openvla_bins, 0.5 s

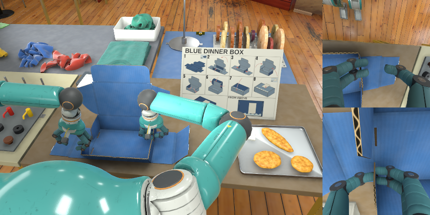R -30 121 1050, 6 63 78, -99 -3 10, 0, tips 0 -10 128, 12 5 130, -12 5 130. L -329 142 956, -21 72 66, -97 -22 -6, 31, tips 0 25 129, 12 -24 130, -12 -22 129. Base. Camera 805, -5 -76 -65

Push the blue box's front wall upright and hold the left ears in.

128 128 128 128 128 128 0 128 127 129 128 127 127 128 128 128 132 108 161 129 127 129 65 128 128 128 128 128 128 128 127 129 128 128 128
